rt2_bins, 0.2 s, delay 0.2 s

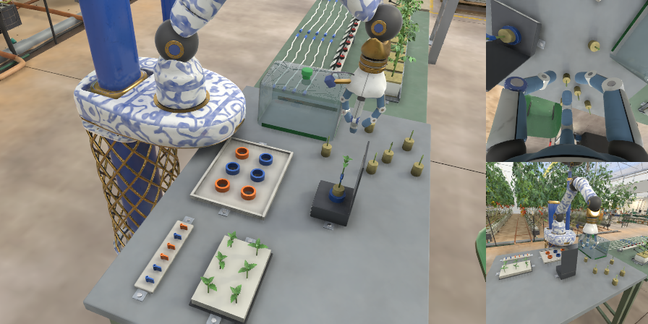R 544 57 169, -1 -1 -100, 0 100 -1, 33, tips 0 -28 146, 20 11 145, -20 11 145. Base. Camera 631 -802 719, -32 69 -65, 90 44 3

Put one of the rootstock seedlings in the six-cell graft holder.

0 151 153 113 128 128 128 186 128 128 128 128 128 128 128 128 128 128 128 128
